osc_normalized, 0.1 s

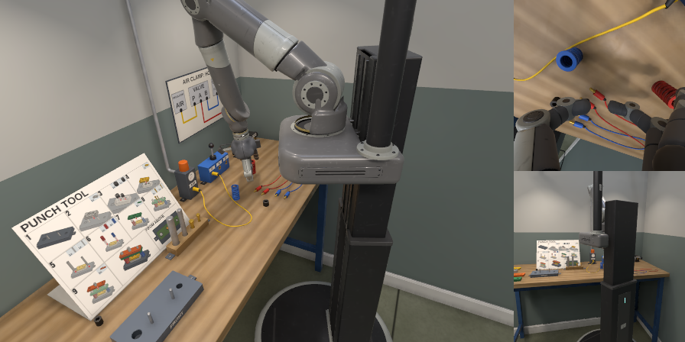R 296 -249 75, -12 -3 -99, 11 -99 2, 26, tips 0 -26 158, 30 125 157, 0 24 160, -30 124 157. Base. Camera 142 784 693, 11 -86 -50, -99 -9 -6

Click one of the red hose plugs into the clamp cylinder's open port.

[-0.006, -0.001, -0.001, 0.001, 0.000, -0.088, 0.66, 0.000, 0.000, 0.000, 0.000, 0.000, 0.000, 0.000, 0.000, 0.000, 0.000, 0.000, 0.000, 0.000, 0.000, 0.000]
